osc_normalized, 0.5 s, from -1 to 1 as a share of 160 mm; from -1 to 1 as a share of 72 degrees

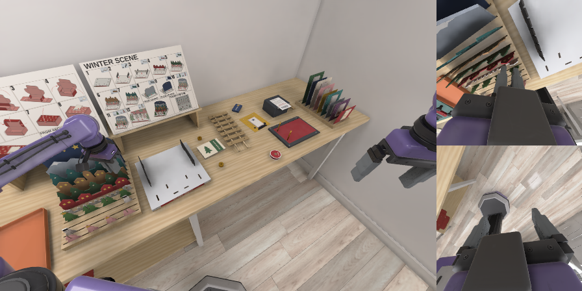R 400 -320 360, 0 0 -100, 0 -100 0, 94. L 446 468 148, 0 0 -100, -2 -100 0, 13. Base. Camera 128 13 702, 67 11 -74, 16 -99 0

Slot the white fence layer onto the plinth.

[0.000, 0.000, 0.000, 0.000, 0.000, 0.000, -1.00, -0.321, 0.243, -0.115, -0.002, -0.004, -0.415, 0.72, 0.000, 0.000, 0.000]
